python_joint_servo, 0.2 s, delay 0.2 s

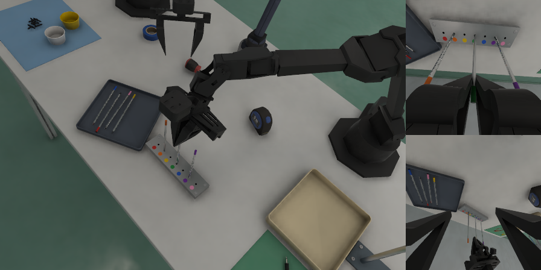R joints 62 3 104 -15 43 27, 311 -78 166, 40 36 -84, -68 74 0, 66. L joints 46 31 66 -23 60 48, 510 95 138, 51 -5 -86, 10 99 0, 1. Camera 785 295 713, -48 -25 -84, -63 77 14
right.servo_j([1.079, 0.048, 1.818, -0.261, 0.755, 0.477])
right.gripper.move(0.066)
left.servo_j([0.811, 0.546, 1.160, -0.395, 1.051, 0.837])
left.gripper.move(0.001)

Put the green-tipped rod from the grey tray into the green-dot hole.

left.servo_j([0.823, 0.540, 1.164, -0.423, 1.049, 0.861])
left.gripper.move(0.000)
